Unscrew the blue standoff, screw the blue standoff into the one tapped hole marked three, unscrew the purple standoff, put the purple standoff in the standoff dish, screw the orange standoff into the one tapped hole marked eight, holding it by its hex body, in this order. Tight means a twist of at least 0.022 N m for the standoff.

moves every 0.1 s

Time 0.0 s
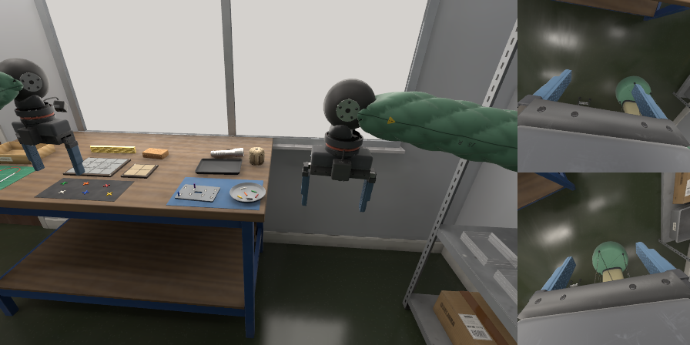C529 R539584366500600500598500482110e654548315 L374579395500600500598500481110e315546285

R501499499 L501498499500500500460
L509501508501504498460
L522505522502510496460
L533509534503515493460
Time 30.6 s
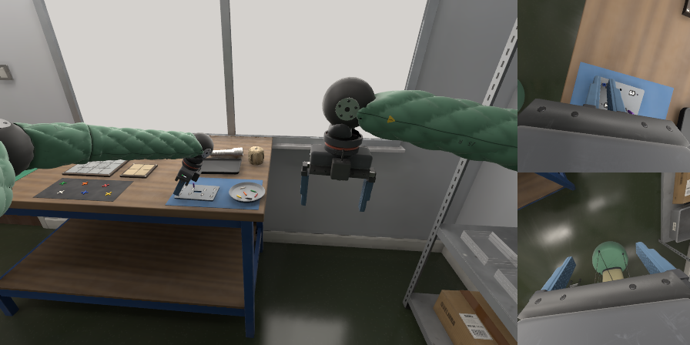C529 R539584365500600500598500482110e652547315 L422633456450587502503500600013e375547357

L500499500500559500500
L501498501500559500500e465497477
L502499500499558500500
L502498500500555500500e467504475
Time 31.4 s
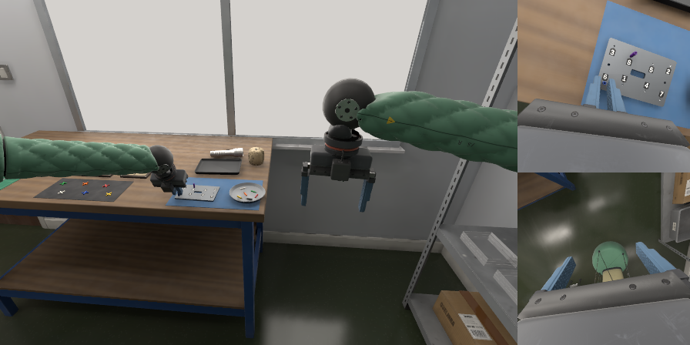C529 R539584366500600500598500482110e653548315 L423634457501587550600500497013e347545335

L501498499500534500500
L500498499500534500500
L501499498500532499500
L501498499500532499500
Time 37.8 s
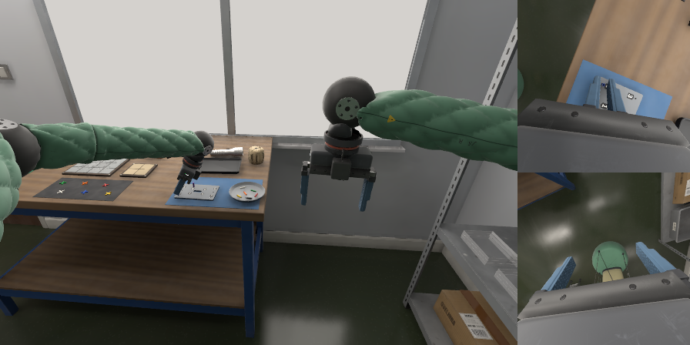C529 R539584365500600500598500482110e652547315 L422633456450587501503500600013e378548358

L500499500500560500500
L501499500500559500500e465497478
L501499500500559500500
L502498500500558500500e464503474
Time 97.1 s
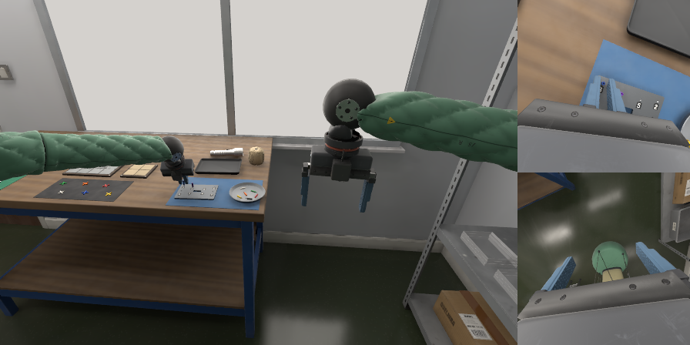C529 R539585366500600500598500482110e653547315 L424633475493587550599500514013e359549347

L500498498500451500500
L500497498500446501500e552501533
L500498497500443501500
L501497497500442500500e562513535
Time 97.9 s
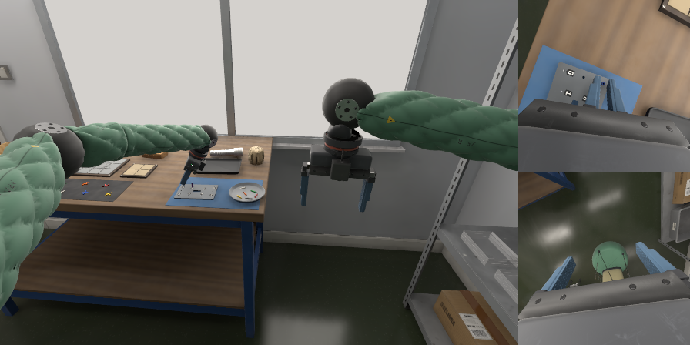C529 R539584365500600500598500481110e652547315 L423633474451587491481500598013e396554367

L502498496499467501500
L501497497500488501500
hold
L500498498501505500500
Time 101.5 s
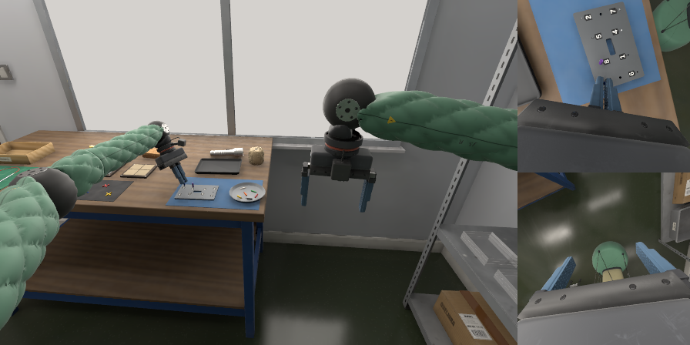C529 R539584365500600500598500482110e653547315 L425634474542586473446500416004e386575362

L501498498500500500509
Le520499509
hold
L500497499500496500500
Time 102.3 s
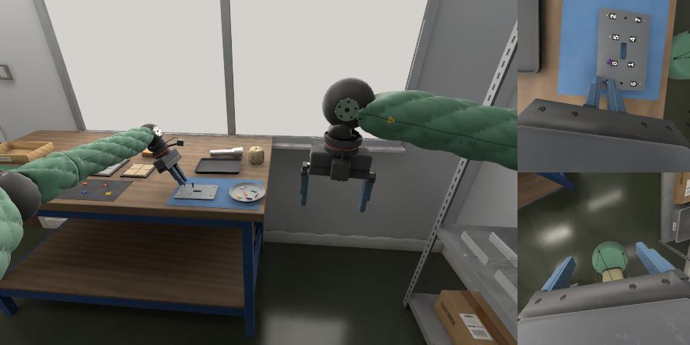C529 R539584365500600500598500482110e653547314 L425634474549587494488500401013e369574353

L502497500500452499500e468488479
R502500499 L502497501500456499500e479474487
L501497500501459500500e485473490
R502499499 L500498499501462500500
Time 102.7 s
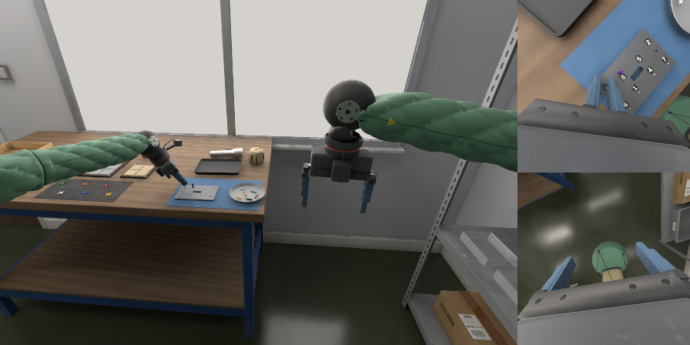C529 R539585365500600500598500482110e653547315 L425634475542587526552500414013e355564344

L499498499500464500500e497487499
L499497500500465500500
R500499499 L500498499500466500500
L500498498500465500500e512487510
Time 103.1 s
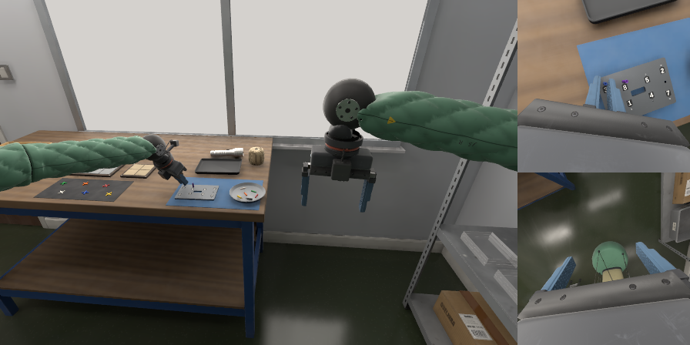C529 R539584366500600500598500482110e653547315 L424634475524587544587500451013e352557341

L501498499500465500500
L500497499500465500500e518498515
L500498498500463500500
L500498498500461500500
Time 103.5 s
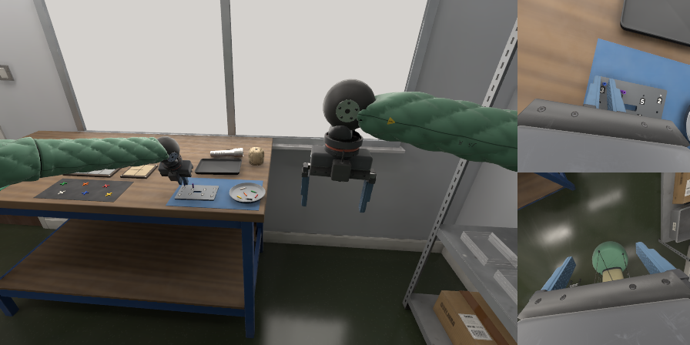C529 R539585366500600500598500482110e653547315 L424634475500587550600500501013e356553345

L500497499500456500500e535499526
L500498499500451501500
L500497498500446501500e552500533
L500498497500443501500
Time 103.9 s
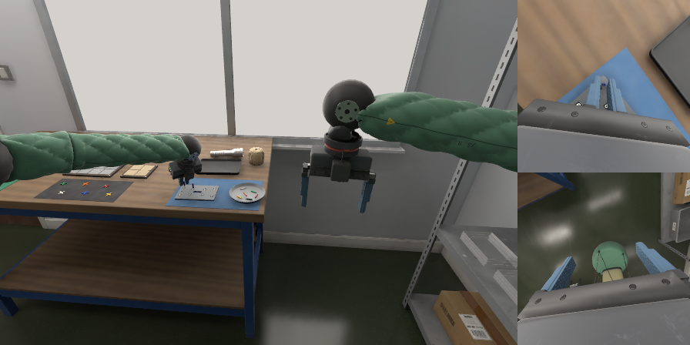C529 R539585366500600500598500482110e653547315 L424634475467587537575500566013e370551354

L500496497500443501500e560510532
L501498496500442500500e563518532
L501497497500443500500e564521528
L501499496500443500500
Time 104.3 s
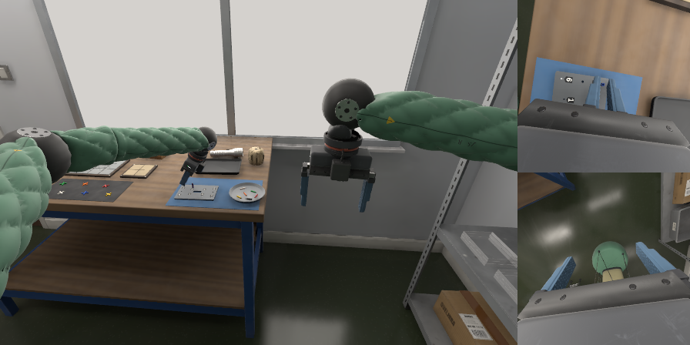C529 R539584365500600500598500482110e652547315 L423634474450587501501500600013e390555365

R500499498 L502498497500448500487
L502498496499470500500
L501498496500489501500
L500498497
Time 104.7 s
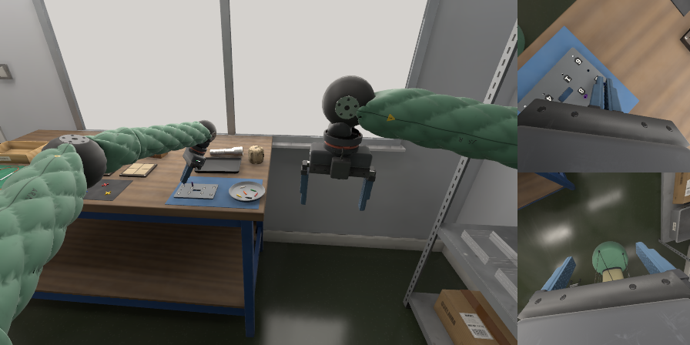C529 R538584365500600500598500482110e652546314 L423633474456587476453500588004e402560369

L500498498500506500500
L500498500500526500500e495496498
L500498500500546500500
L499498500500555500500e465486487
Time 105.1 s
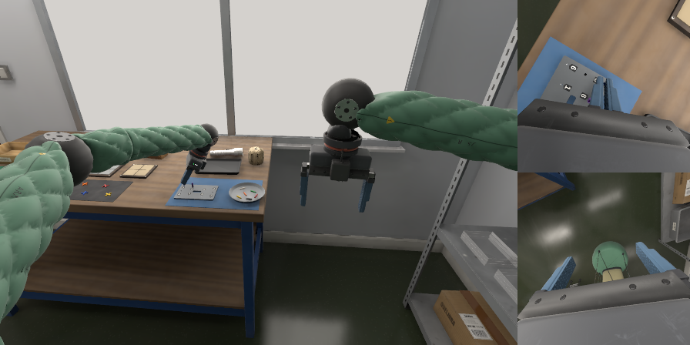C529 R538585365500600500598500482110e652547314 L423634474450586494487500599004e394557366

L500499499499557499500
L501499500499556499500e461496482
L501499500499556500500
L501499500500557500500e462501479
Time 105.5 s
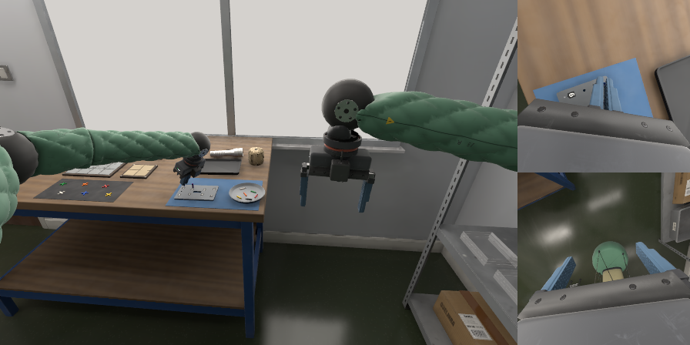C529 R538585365500600500598500482110e652547315 L423634475459587528557500582004e373552356

L501499499500555500500
L500499499499550500500e474500482
L501499499499544500500
R502499499 L501499499500541500500e487506491
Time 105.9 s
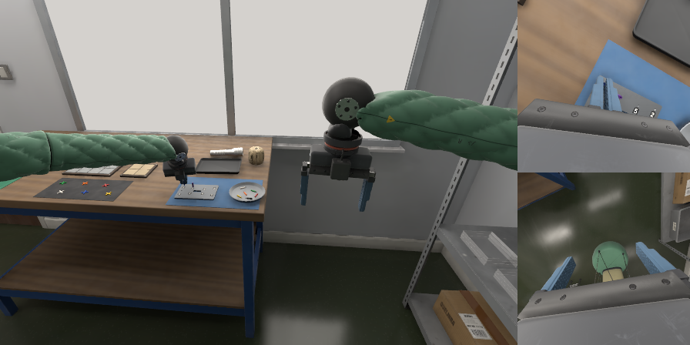C529 R539584366500600500598500482110e653547315 L424633475494587550599500511004e358550346

L500499499500538500500
L500499499500535500500
L500499499500534500500
L500499499500533500500
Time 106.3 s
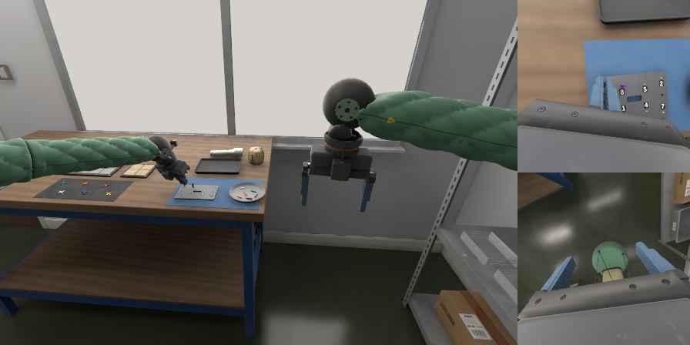C529 R539584366500600500598500482110e653547315 L425633475521587545591500459004e352555342

L500499500500533500500
L501499499500533500500e510533508
L501499499500535500500e515543511
L501499499501539500500e523549516
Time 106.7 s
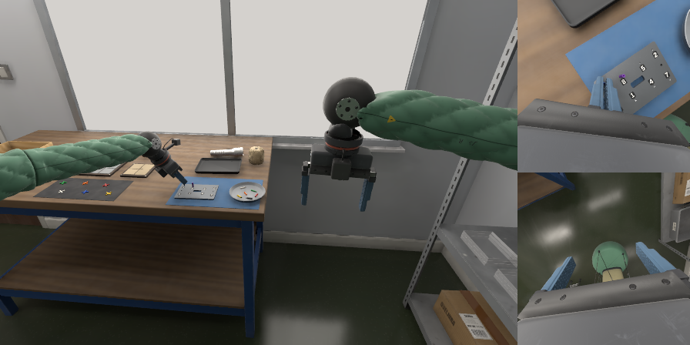C529 R539584366500600500598500482110e653547315 L425633475540587530560500420004e353566342

L501499498501541500500e531541520
L501500497500543500500
L501499498500544500500
L501499498500547500500
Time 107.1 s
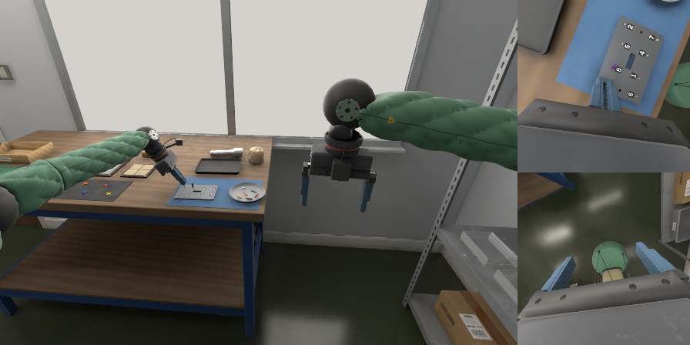C529 R539584366500600500598500482110e653547315 L425633474550586501502500400004e365577350

L501499498501548500500
L501499498501544501500e575494540
L501498498500526501500
hold
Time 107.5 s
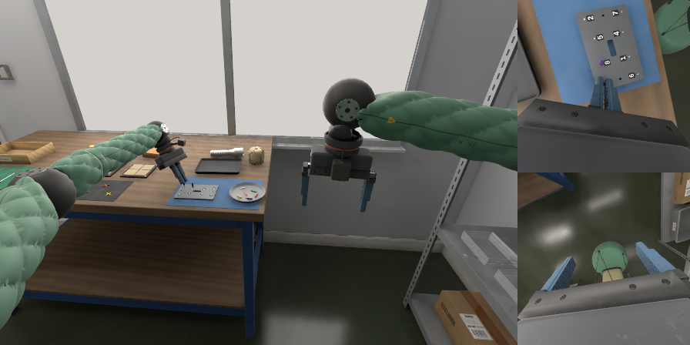C529 R539585365500600500598500482110e652547314 L425634474543586473447500415004e385575362

R499498498 L499498497501501500500
L501498497
hold
L501498498499500501510
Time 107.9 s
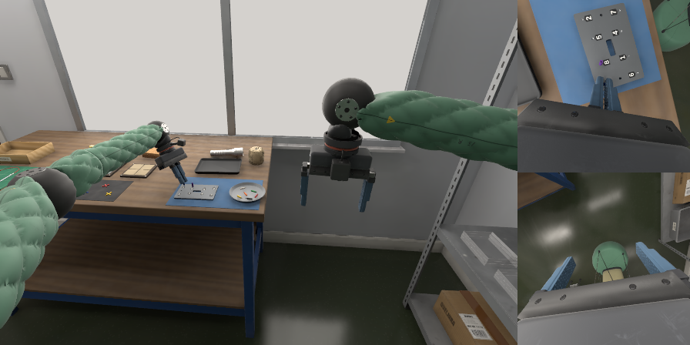C529 R539584365500600500598500481110e653547315 L425634474543586473446501416004e385575362

R502499499 L501498498499500500509
L501498498
hold
L501498498501495501500
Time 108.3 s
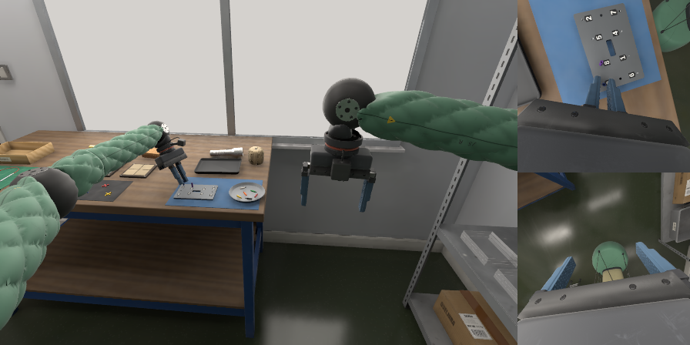C529 R539584365500600500598500482110e653547314 L424634474543586473446500416013e386575362

L501498499501478501500
L500498499500462500500e464506480
L499498499500454500500
R501498498 L501496500501452500500e461494477
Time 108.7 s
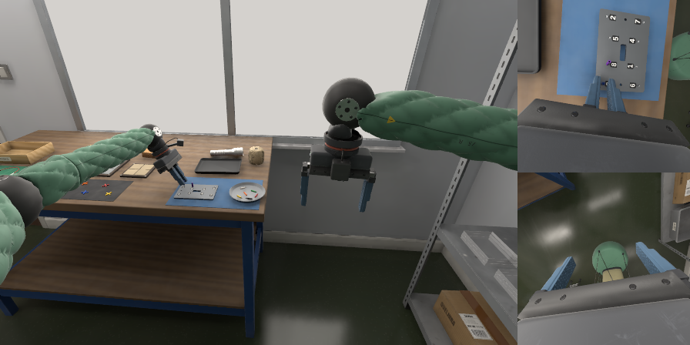C529 R539584365500600500598500481110e653547314 L425634474549587494489500401013e369576353

L502496501501451500500e466481478
L501496500501455499500e476473486
L500498500500458499500e485479490
R501500499 L499499500500461499500
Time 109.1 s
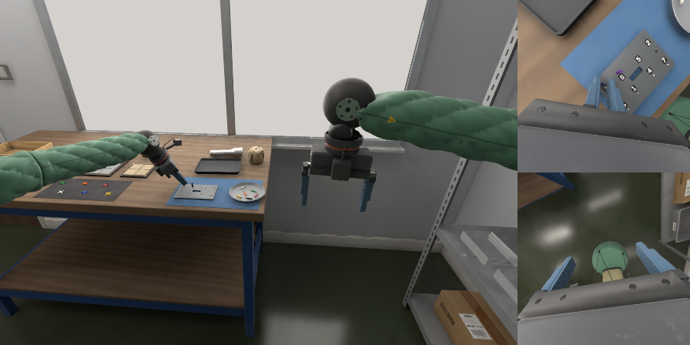C529 R539584366500600500598500482110e653547315 L425633475542587527553500415013e354565343

L500498500500465500500
L500498499500465500500e502486502
L500497499500466500500
L500496499501466500500
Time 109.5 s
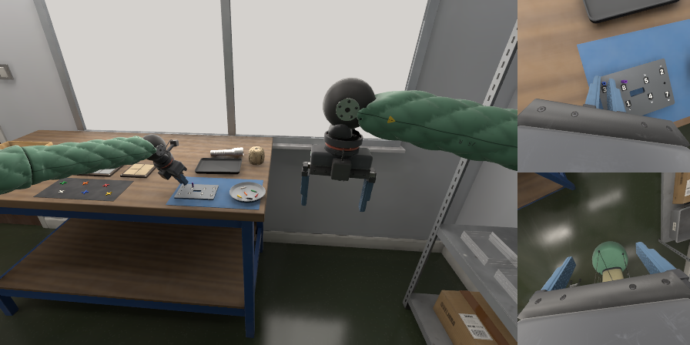C529 R539584366500600500598500482110e653547315 L424634475524587544588500453013e352559341

R501498499 L501498499500465500500e517486514
L501498498500465500500
L500497499500462501500e525489519
L499499498500460501500
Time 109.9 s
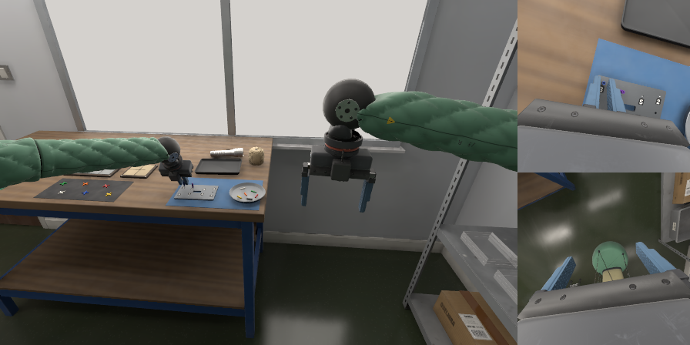C529 R539585366500600500598500482110e653547315 L424634475498587550600500503013e357553345

L500497499500457500500e535497525
L499498498500451500500
L500497498500445500500e551505533
L501497497500442500500
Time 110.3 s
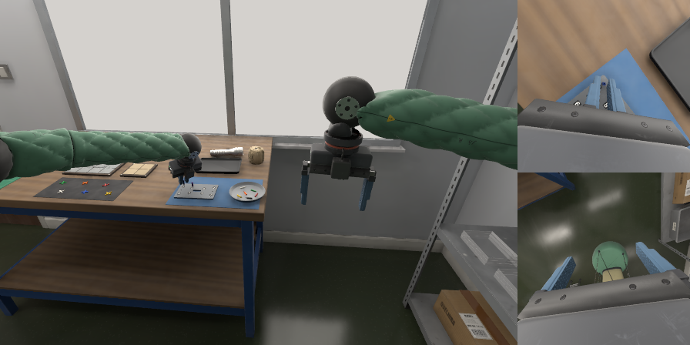C529 R539584366500600500598500482110e653547315 L423633475467587537574499567013e370551354

R501499498 L501498497500442501500e562512533
L500499497499443501500
L501498496499443500500e564521527
L501498496500443500500e564524523
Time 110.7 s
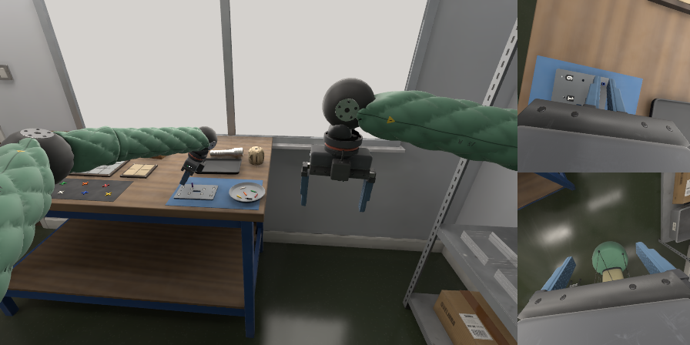C529 R539584365500600500598500482110e652547315 L423634474450587499498500600013e391556365

L502497496500451501487e561524520
L502498496500471501500e543520513
L501498497500491500500
hold
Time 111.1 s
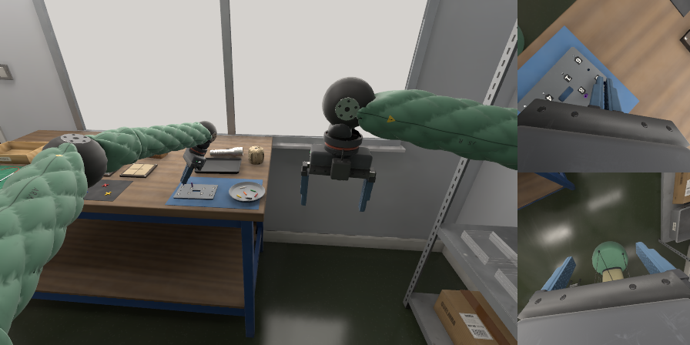C529 R538584365500600500598500482110e652547314 L423633474456587476453500588004e402559369

R500498498 L500498498500508500500
L500498500500528500500
L500498500500547500500e473489490
L499498500500555500500
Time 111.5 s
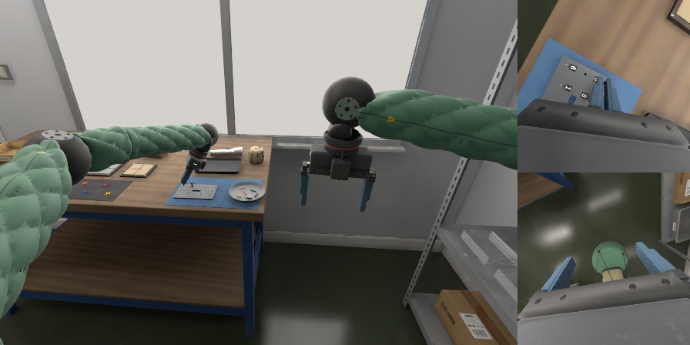C529 R538584365500600500598500482110e652547314 L423633474450586495490500600004e393555366

L500498500499556500500e462491483
L501498500499556499500
L501499500500556499500e459500479
L501499500500556499500
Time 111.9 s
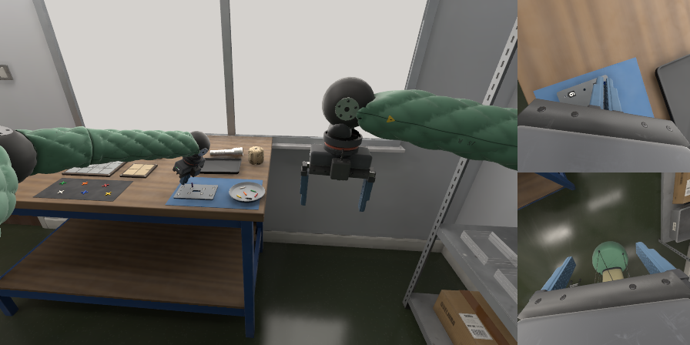C529 R538584365500600500598500482110e652547315 L424633475462587533566500575004e373551356

L501499499500556500500e465504479
L501499499500550500500e475499483
L501499499499545500500
L501499499499541500500e487509491
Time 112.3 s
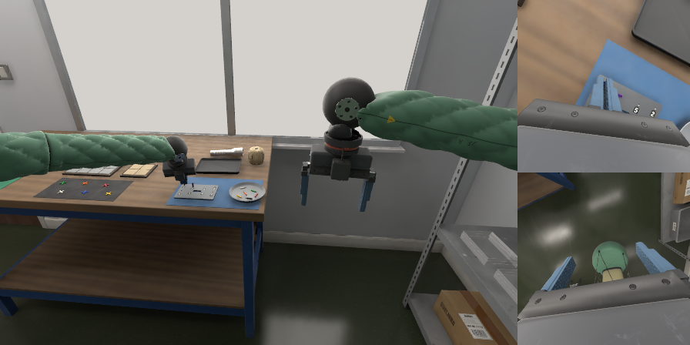C529 R539584366500600500598500482110e653547315 L424633475495587550600500509004e358550346

L500499499500537500500
R501499499 L500499499500535500500
L500499499500534500500
L501499499500534500500e504518504
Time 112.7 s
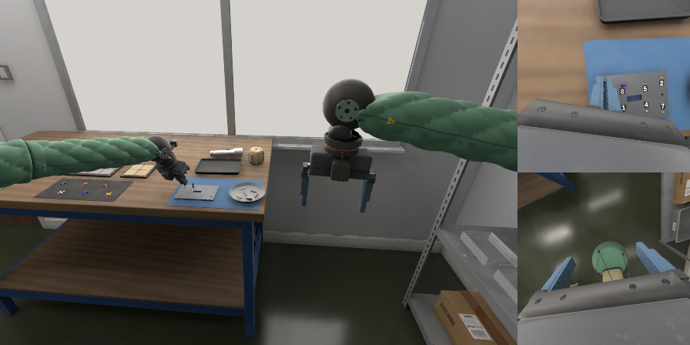C529 R539585366500600500598500482110e653547315 L425634475519587546593500463004e352555342

L501499499500533500500e506523507
Re497505503 L501499499501533500500e510535508
L501499499500535500500e516544512
L501499499500538500500e524548515
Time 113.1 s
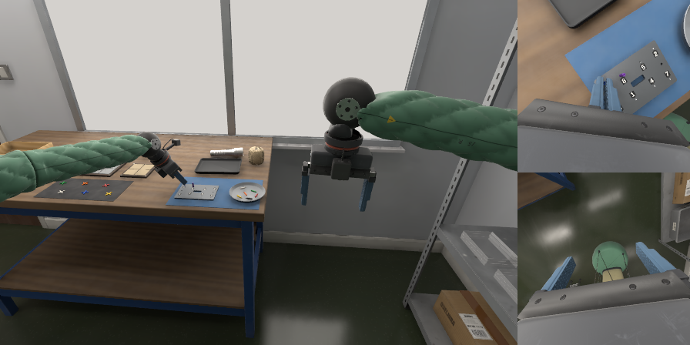C529 R539584366500600500598500482110e653548315 L425633475541587529558500419004e353567342

L501499498500540500500e533541521
L501499498500543500500
L501499498500546500500
L501499498501546500500e561503539
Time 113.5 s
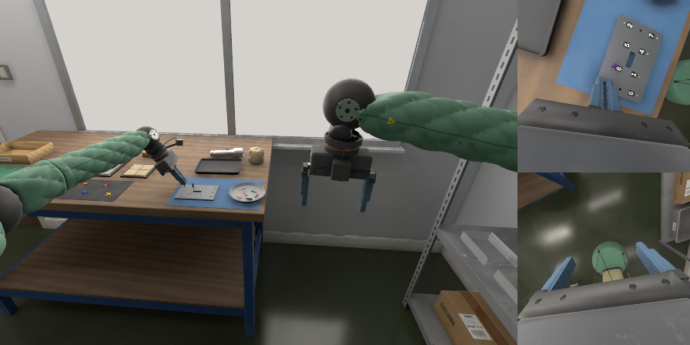C529 R539584366500600500598500482110e653548315 L425634474550586499498499400004e367578351

L501499498501546500500
L501498498501541501500
L501498498500523501500
L501498498
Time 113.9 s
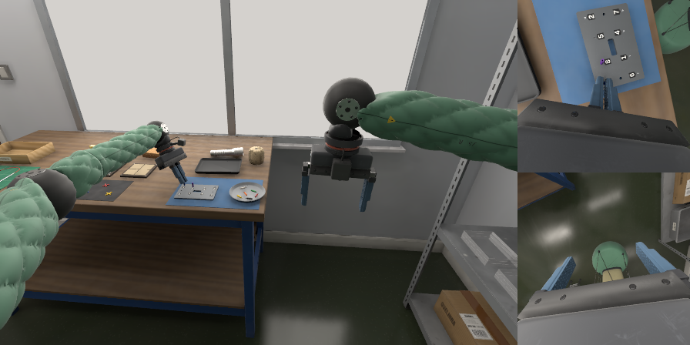C529 R539584365500600500598500481110e652547314 L425633474543586473447500415004e385576362

R499498498 L499498497501501500500
R500498498 L501498498
L502498498
L502498498500500501510
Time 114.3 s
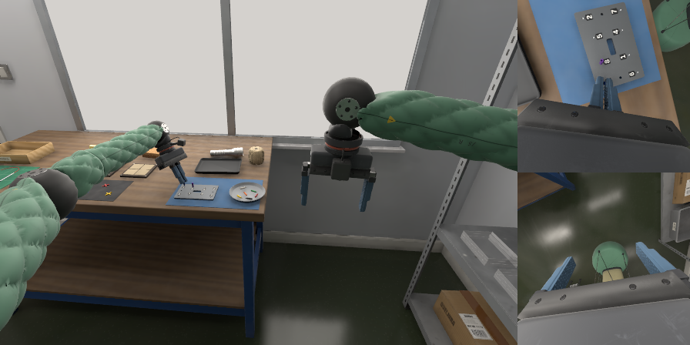C529 R539584365500600500598500481110e653547315 L425633474543586473446500416004e386576362

L501498498500500500509
hold
hold
L500498498500494501500
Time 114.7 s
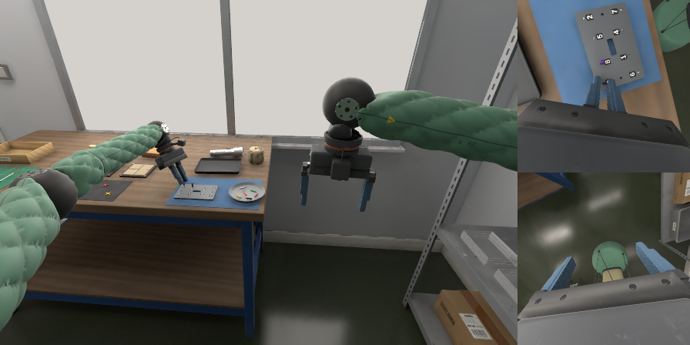C529 R539584365500600500598500482110e653547315 L425634474543586473446500416013e386576362

L501498499500476501500e485504493
L500498500501460500500e462502482
L499497499501453500500
R501498498 L501496499501452500500e461496476
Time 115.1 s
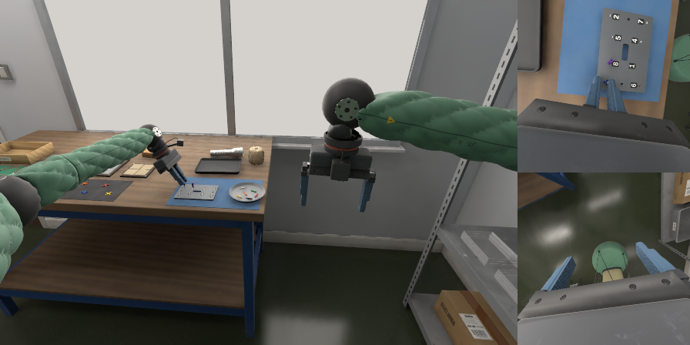C529 R539584365500600500598500482110e653548315 L425634474549587496491500400013e368576352

L502496500501452499500e468478482
L502497501500456499500e479472487
R502500499 L500498500500459499500
L500498500500462500500
